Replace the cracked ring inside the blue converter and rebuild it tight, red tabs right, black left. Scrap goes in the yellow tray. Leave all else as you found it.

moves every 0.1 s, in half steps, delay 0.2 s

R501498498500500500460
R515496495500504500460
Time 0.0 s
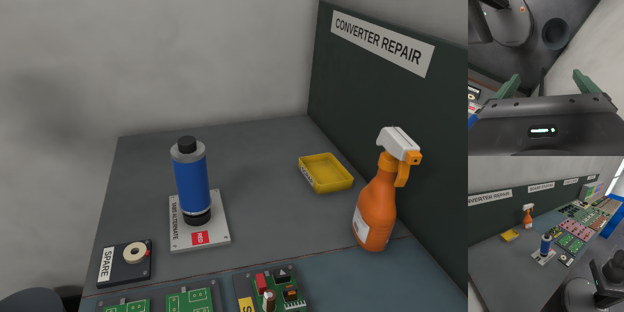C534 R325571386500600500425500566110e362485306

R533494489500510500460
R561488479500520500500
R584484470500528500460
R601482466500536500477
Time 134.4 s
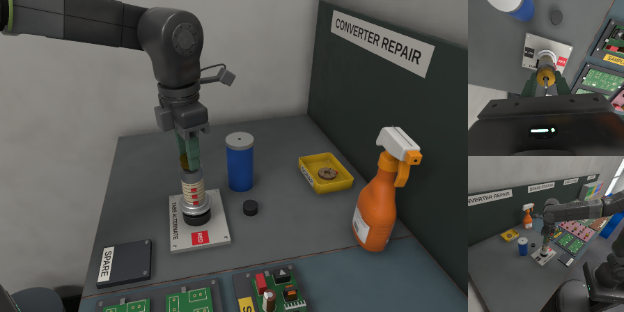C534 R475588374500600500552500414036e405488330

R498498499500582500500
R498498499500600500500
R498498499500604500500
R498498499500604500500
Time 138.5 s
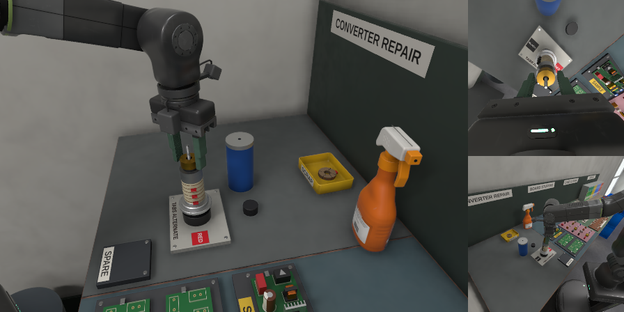C534 R475588374500600500587500451045e405488330

R497500497500390500500
R497498497500390500500
R498498499500388500500
R500498500500388500500
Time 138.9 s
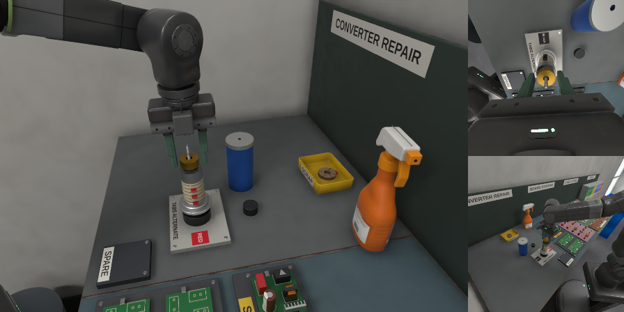C534 R475588374500600500596500527045e405488330

R498498499500388500500
R498498499500388500500
R498500499500388500500
R498500499500388500500
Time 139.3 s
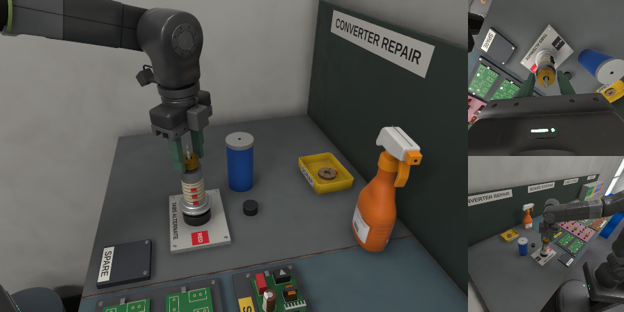C534 R475588374500600500545500589045e405488329

R498498499500390500500
R498498499500390500500
R498498499500388500500
R498500499500388500500
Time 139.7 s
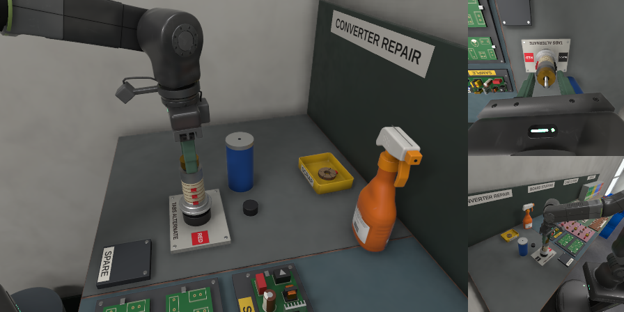C534 R475588374500600500464500593045e405488329

R498500499500388500500
R498498499500388500500
R498498499500388500500
R497498500500390500500
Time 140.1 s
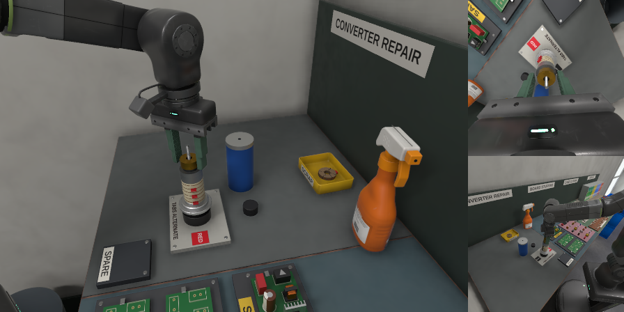C534 R475588374500600500407500536045e405488330

R497500500498390499500
R498500499501388498500
R498498499500388500500
R498498499500388500500
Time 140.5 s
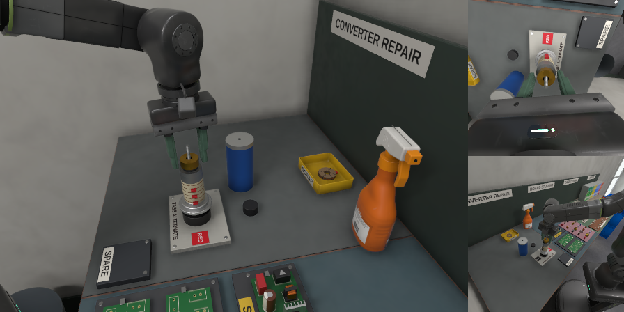C534 R475588374500600500416500446045e405488330

R498498499500388500500
R498500499500390500500
R498498499500390500500
R498498499500388500500
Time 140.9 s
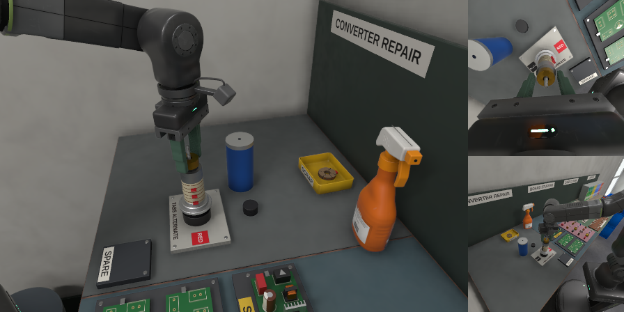C534 R475588374500600500473500404045e405488330

R498498499500396500500
R498500499500434500500
hold
hold
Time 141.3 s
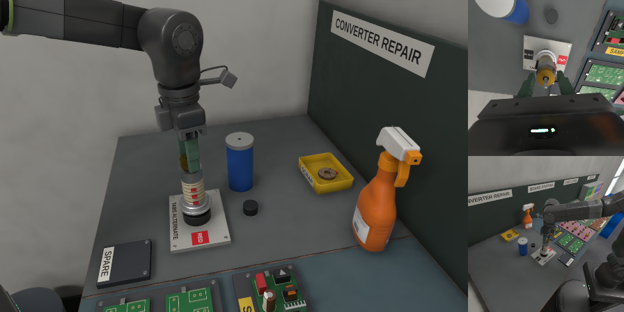C534 R475588374500600499548500412045e405488330

R498498499501500498460
R498498499501500498460
R497498497500500500460
hold
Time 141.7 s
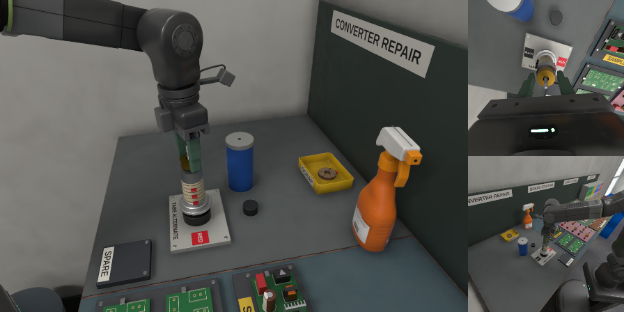C534 R475588374501600500552500414045e405488330

hold
R498498499500500500464
R498498499500508500500
R498498499500544500500
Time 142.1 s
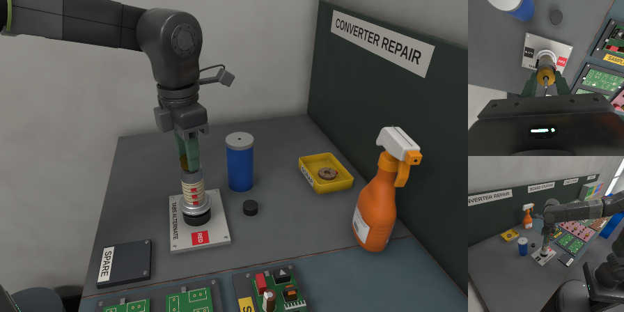C534 R475588374500600500552500414035e405488329

R498498499500582500500
R498498499500600500500
R500498497500604500500
R500498497500604500500
